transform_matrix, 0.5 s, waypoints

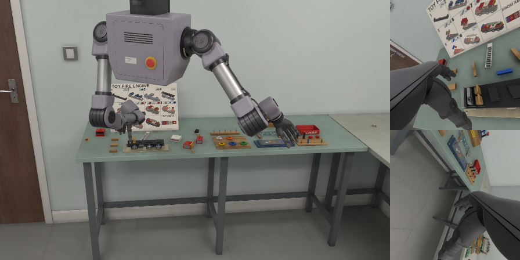R 321 -551 192, -23 -61 -76, 95 2 -30, 96, tips 15 -12 123, 26 105 124, 5 106 125, -16 106 122, -40 102 103. L 284 320 85, 0 0 -100, -59 -81 0, 96, tips 15 11 123, 26 -105 124, 5 -106 125, -11 -40 66, -27 -38 59. Base. Camera -1336 -745 934, 85 35 -39, 38 -92 2
right matrix: -0.196 0.953 -0.230 0.321 0.794 0.017 -0.608 -0.551 -0.575 -0.302 -0.760 0.192; gripper: 0.096; thumb: 0.015 -0.012 0.123; index: 0.026 0.105 0.124; middle: 0.005 0.106 0.125; ring: -0.016 0.106 0.122; little: -0.040 0.102 0.103
left matrix: 0.810 -0.587 -0.002 0.284 -0.587 -0.810 0.001 0.320 -0.002 0.000 -1.000 0.085; gripper: 0.096; thumb: 0.015 0.011 0.123; index: 0.026 -0.105 0.124; middle: 0.005 -0.106 0.125; ring: -0.011 -0.040 0.066; little: -0.027 -0.038 0.059
base: 0.000 0.000 0.000

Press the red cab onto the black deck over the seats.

left matrix: 0.759 -0.652 -0.002 0.303 -0.652 -0.759 0.001 0.363 -0.002 0.000 -1.000 0.092; gripper: 0.079; thumb: 0.015 -0.003 0.124; index: 0.025 -0.091 0.125; middle: 0.005 -0.095 0.125
